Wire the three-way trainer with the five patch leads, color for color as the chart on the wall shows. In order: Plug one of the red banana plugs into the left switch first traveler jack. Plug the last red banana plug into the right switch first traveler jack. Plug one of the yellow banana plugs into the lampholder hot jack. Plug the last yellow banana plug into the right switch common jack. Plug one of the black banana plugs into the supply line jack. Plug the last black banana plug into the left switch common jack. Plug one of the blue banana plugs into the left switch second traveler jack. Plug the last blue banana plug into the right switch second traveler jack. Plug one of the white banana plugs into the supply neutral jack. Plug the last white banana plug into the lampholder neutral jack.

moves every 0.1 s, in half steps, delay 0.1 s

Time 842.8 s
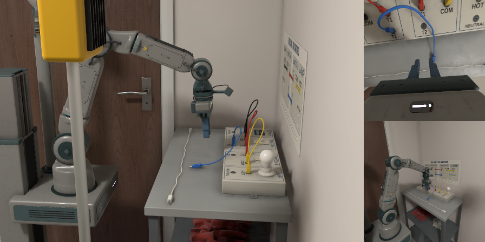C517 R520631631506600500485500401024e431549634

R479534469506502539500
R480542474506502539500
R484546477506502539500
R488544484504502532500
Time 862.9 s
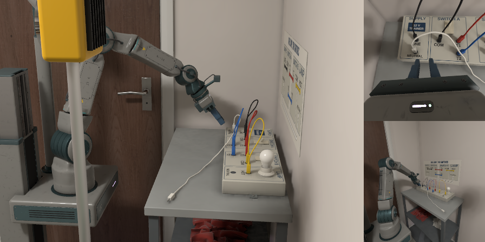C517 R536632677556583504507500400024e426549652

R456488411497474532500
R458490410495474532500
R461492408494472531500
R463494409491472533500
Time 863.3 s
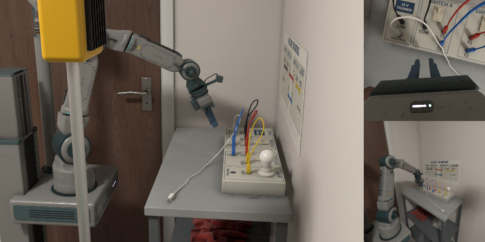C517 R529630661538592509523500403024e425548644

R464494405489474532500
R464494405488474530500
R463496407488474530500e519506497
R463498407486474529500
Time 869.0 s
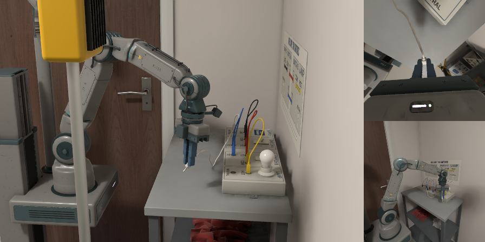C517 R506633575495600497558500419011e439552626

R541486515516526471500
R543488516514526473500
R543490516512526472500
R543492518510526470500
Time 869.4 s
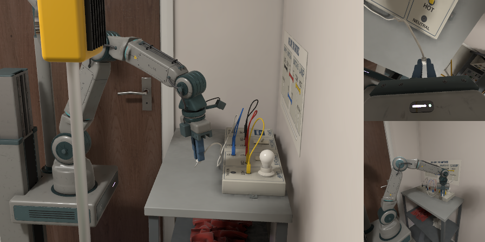C517 R515630578517598508540500408011e436551624

R543496518510526470500
R543496516508528469500
R543500516506528469500
R541502517505526468500
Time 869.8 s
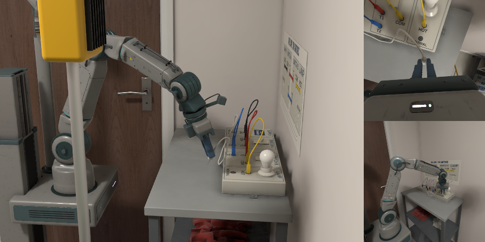C517 R523629581536593509524500403011e434550625

R542508520505526468500
R542514520502526469500
R543516518500526469500
R541518517500524469500
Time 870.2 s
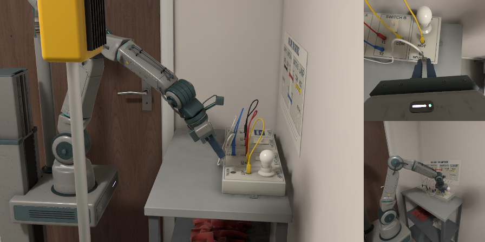C517 R531630585557582503505500400011e430549627

R534522513499522473500
R525524509499516481500
R513518506499510489500
hold
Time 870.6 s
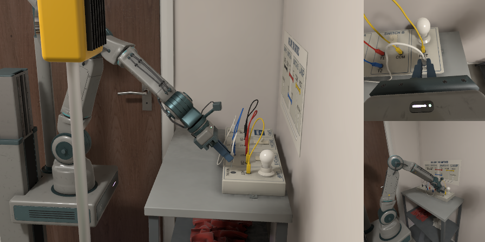C517 R539635588571570493490500401011e431549626

R499502502
hold
hold
R501500498
hold
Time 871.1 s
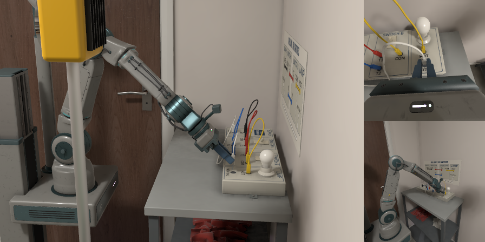C517 R539636588572569492489500401011e431549626

hold
hold
R501504502
R503510503
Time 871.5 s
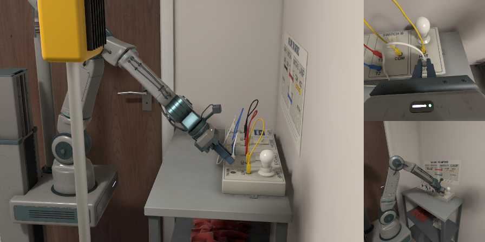C517 R539636588572569492489500401011e431549626

R503516503
R502518501
R500518500e512504501
R499516498
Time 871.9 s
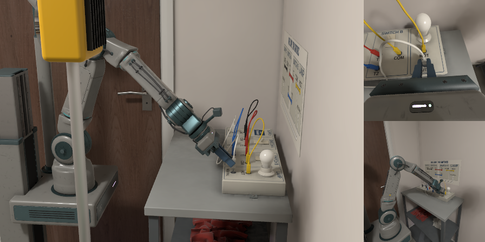C517 R540639588572569492489500401011e433550625

R500512500
hold
hold
R500516500
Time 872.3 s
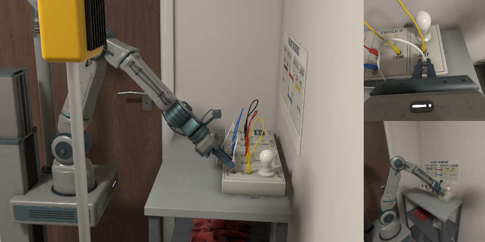C517 R540640588572569492489500401011e433550626

R500528500
R500536500
R500534500
R500536500
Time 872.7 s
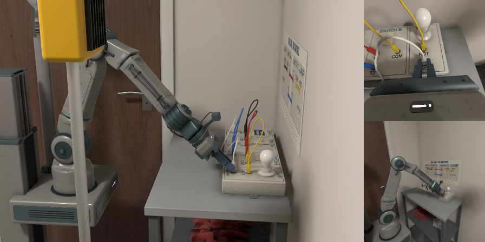C517 R540643588573568492489500401011e435551624

R500524500
R500514500
R500502500
R500500500
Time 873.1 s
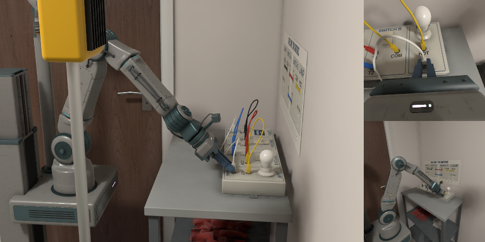C517 R540643588573568492489500401011e434551624

R500498500
hold
hold
R500498500500500500513
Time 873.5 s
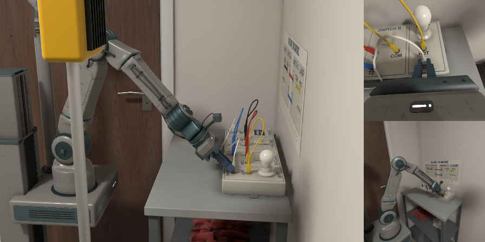C517 R540643588572569492489500401011e434551625

hold
hold
hold
R496500499
R487488501499500502500
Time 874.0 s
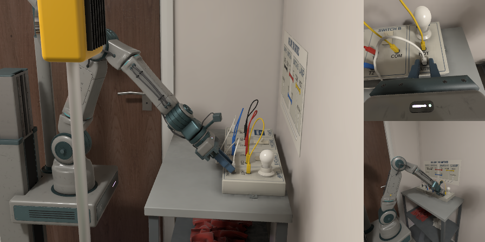C517 R540643588572569492489500401024e434551625

R474472503501500504504
R456446509500498506500
R442430513501498511517
R433418519502498515500
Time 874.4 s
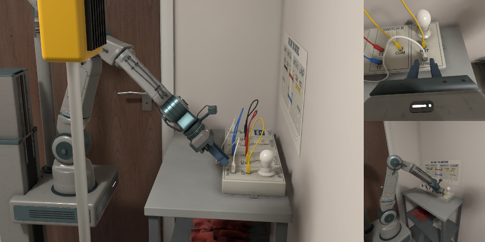C517 R532633590569572493490500401041e424547629

R430420522502500521514
R429422524502500523500
R434426523502500523505
R447444519501500519500
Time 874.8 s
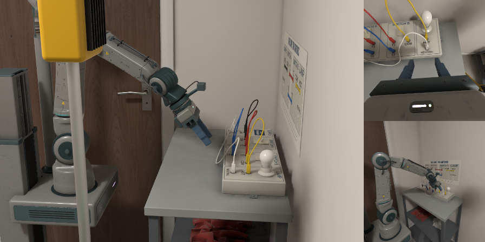C517 R517618594558581494490500401060e407545631

R465464513501500513500
R483482508502500507500
R493492504
R499498502
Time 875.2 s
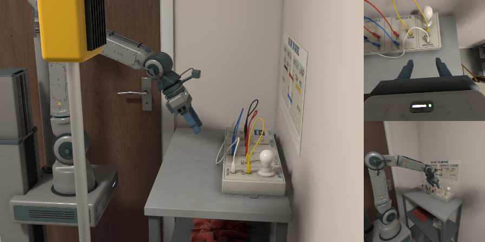C517 R513613596553585495490500401060e402545631

hold
hold
hold
hold
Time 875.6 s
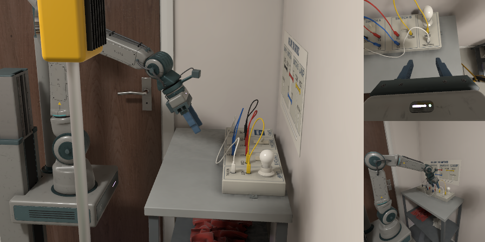C517 R513613596553585495490501401060e402545631

hold
hold
hold
hold
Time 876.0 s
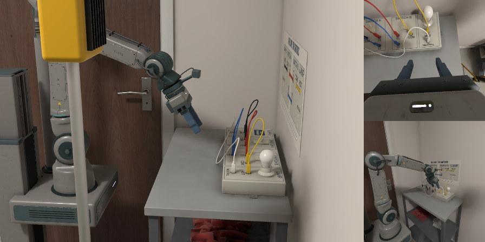C517 R513613596553585495490501401060e402545631

done
